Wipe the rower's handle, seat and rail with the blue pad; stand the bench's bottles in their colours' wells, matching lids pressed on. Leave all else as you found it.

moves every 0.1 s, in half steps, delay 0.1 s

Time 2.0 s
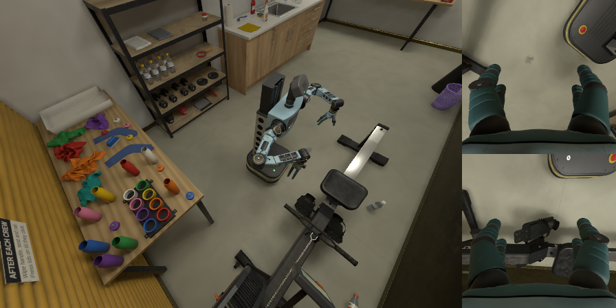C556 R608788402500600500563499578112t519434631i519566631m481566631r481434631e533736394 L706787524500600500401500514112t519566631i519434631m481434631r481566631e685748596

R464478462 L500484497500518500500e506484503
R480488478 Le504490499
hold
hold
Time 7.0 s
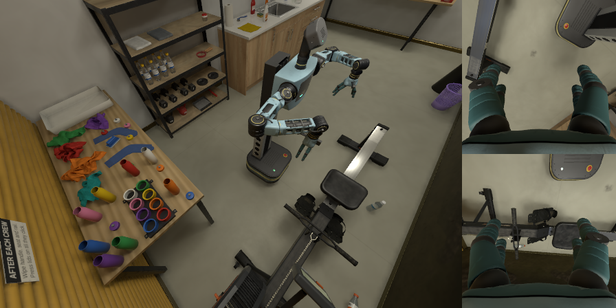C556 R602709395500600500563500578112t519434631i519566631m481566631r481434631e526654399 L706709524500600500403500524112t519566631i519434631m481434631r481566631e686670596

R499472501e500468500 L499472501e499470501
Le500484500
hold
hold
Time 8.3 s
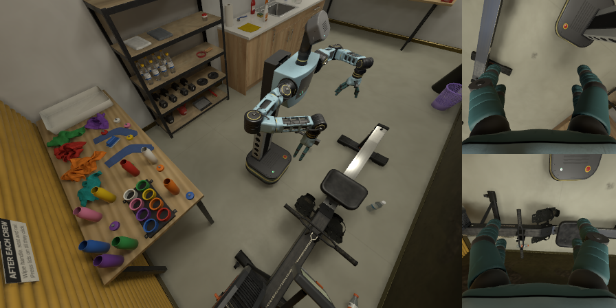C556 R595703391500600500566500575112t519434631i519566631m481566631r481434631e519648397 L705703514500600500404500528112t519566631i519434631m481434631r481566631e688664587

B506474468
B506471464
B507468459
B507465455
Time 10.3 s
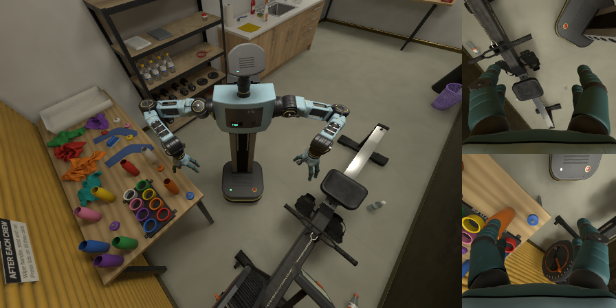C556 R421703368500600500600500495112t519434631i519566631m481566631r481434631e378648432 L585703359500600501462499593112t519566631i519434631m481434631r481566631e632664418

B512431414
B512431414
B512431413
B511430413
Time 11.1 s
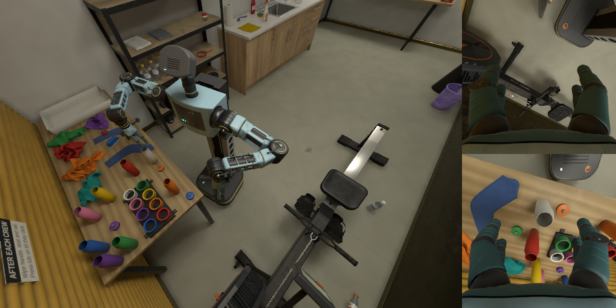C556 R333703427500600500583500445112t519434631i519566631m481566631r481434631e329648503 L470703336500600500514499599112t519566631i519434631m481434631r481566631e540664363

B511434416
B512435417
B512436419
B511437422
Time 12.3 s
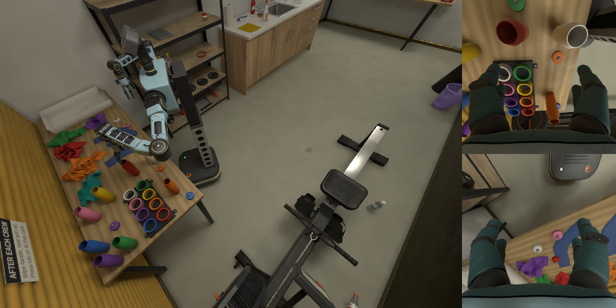C556 R282703555500600500529500404112t519434631i519566631m481566631r481434631e329648616 L330703397501600500574500567112t519566631i519434631m481434631r481566631e401664373

B508458447
B508461450
B507464454
B507467459
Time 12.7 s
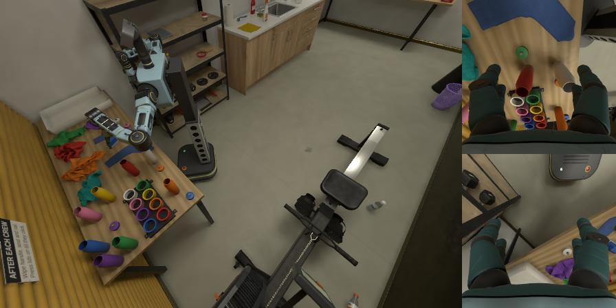C556 R285703588500600500513500401112t519434631i519566631m481566631r481434631e340648641 L306703424501600500584500554112t519566631i519434631m481434631r481566631e372664389

B507470463
B506473467
B505477471
B504481475
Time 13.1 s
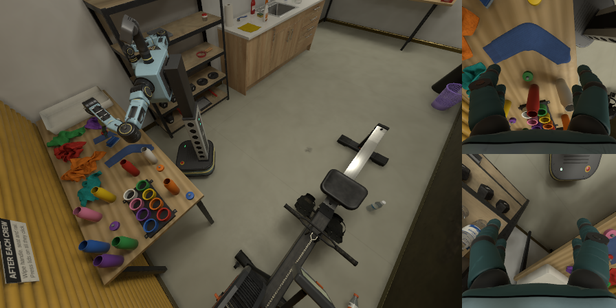C556 R289703611500600500501500400112t519434631i519566631m481566631r481434631e350648657 L291703446501600500590500544112t519566631i519434631m481434631r481566631e352664403

B504484479
B503487484
B502491489
B501495493
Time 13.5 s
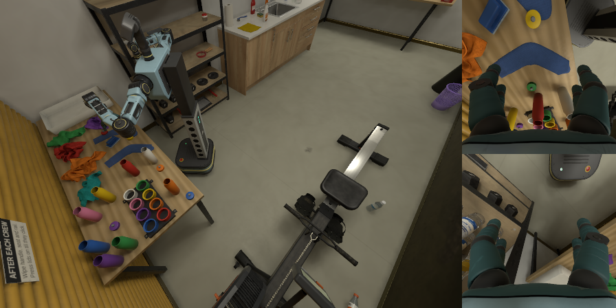C556 R293703624500600500495500400112t519434631i519566631m481566631r481434631e357648666 L284703459500600500593500538112t519566631i519434631m481434631r481566631e343664412

hold
hold
hold
hold
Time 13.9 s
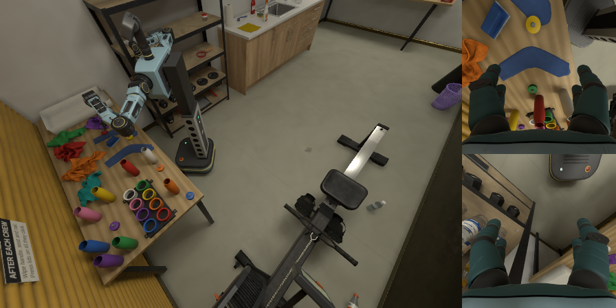C556 R294703626500600500493500400112t519434631i519566631m481566631r481434631e358648667 L283703461500600500593500537112t519566631i519434631m481434631r481566631e341664414

hold
hold
Le499508501
Le497522506
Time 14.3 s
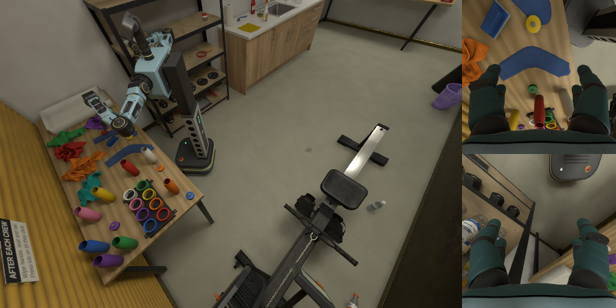C556 R294703626500600500493500400112t519434631i519566631m481566631r481434631e358648667 L283703461500600500593500537112t519566631i519434631m481434631r481566631e341664414

Lt500499500i500501500m500501500r500499500e493534510
L493506501500504500500t500488500i500512500m500512500r500488500
L475516506500512500500e477490500
L451532507500520500500t500489500i500511500m500511500r500489500e460502506
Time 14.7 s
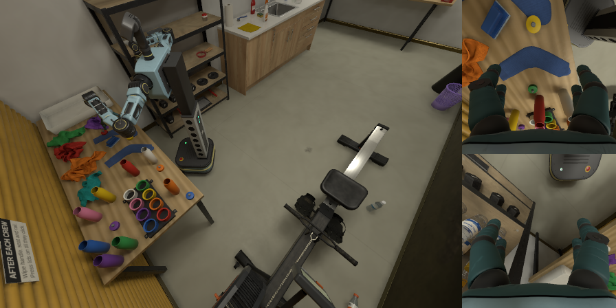C556 R294703626500600500493500400112t519434631i519566631m481566631r481434631e358648667 L283703461500600500593500536110t519563631i519437631m481437631r481563631e340667415

L425548510500530500500t500489499i500511499m500511499r500489499
L404562515501540501500t500489500i500511500m500511500r500489500e424566540
L387572521500548503500t500489500i500511500m500511500r500489500e413574554
L381578524500552503500t500499500i500501500m500501500r500499500e410568563
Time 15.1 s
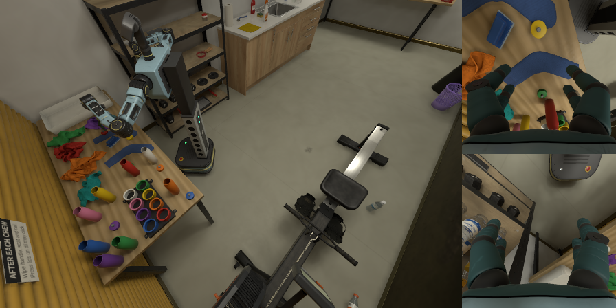C556 R294703626500600500493500400112t519434631i519566631m481566631r481434631e358648667 L273710462501600500597499524080t519547631i519451631m481451631r481549631e332671417

L380582525499554501500t500491500i500514500m500514500r500486500
L384586523499554501500t500495500i500504500m500504500r500496500
L388590522499554504500i500504500m500504500r500496500
L404592518499550504500t500493499i500510499m500510499r500490499
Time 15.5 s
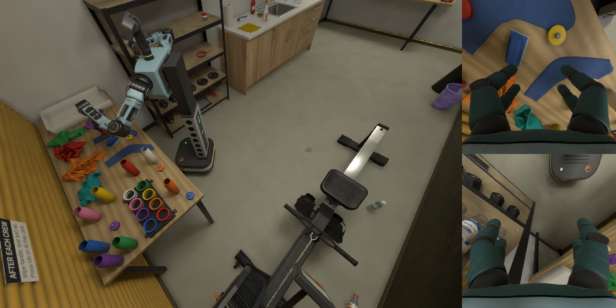C556 R294703626500600500493500400112t519434631i519566631m481566631r481434631e358648667 L254722466502600501600498496061t519539631i519461632m481461632r481539632e318681428

L421592515499548504500t500500499i500501500m500501500r500499500
L445584510500540503500t500501500
L469570506500532503500
L486550503500522503500
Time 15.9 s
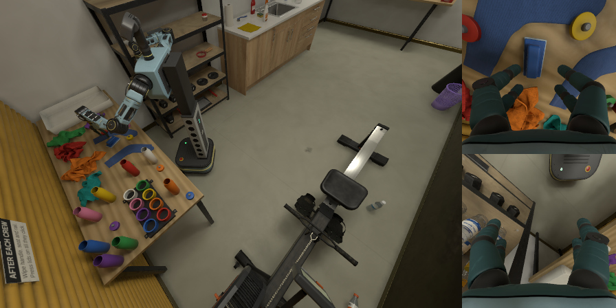C556 R294703626500600500493500400112t519434631i519566631m481566631r481434631e358648667 L241735468502600500596498473054t519536630i519465631m481465631r481535631e309686437

L496530501
hold
hold
hold
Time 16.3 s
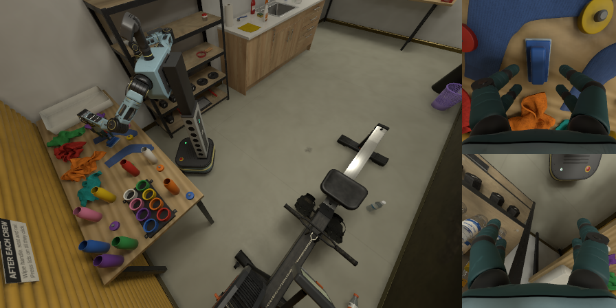C556 R294703626500600500493500400112t519434631i519566631m481566631r481434631e358648667 L238743469501600500592499461059t519538631i519462631m481462631r481538631e308687439

hold
L503502500t500499500i500501500m500501500r500499500
L501514499t500495500i500505500m500505500r500495500
L501532499
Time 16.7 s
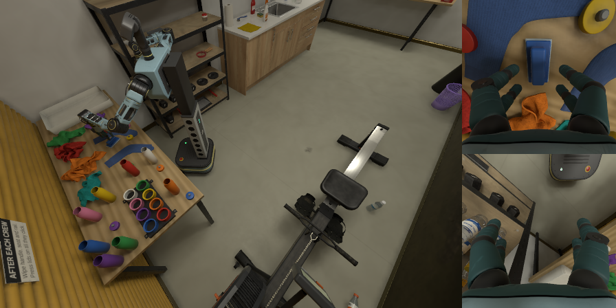C556 R294703626500600500493500400112t519434631i519566631m481566631r481434631e358648667 L238744469500600500592499461058t519537631i519463631m481463631r481537631e308688439

L500552500t500495500i500505500m500505500r500495500
L500564500t500495500i500505500m500505500r500495500
L501564499t500495500i500505500m500505500r500495500
L501552499t500495500i500506500m500506500r500494500
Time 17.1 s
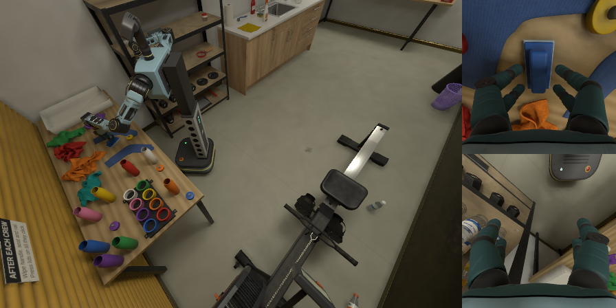C556 R294703626500600500493500400112t519434631i519566631m481566631r481434631e358648667 L238752469501600500592499461046t519531631i519468632m481468632r481532632e309690441

L501534499t500495500i500506500m500506500r500494500
Lt500495500i500506500m500506500r500494500
Lt500495500i500506500m500506500r500494500
Lt500495500i500506500m500506500r500494500
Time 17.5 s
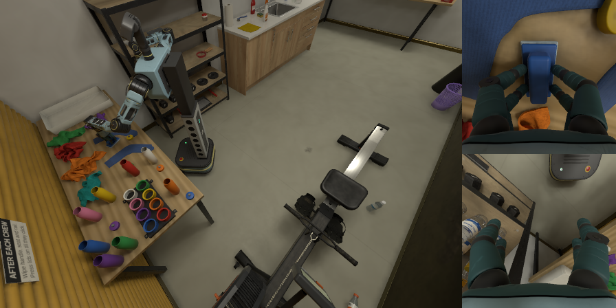C556 R294703626500600500493500400112t519434631i519566631m481566631r481434631e358648667 L237757469501600500592499461034t519525631i519475632m481475632r481525632e309691443

Lt500495500i500506500m500506500r500494500
Lt500495500i500506500m500506500r500494500
Lt500494498i500511496m500511496r500489496
Lt500483493i500527487m500527487r500473487
L503496500t500473486i500541475m500541475r500460475
L506480500t500471485i500542472m500542472r500457472
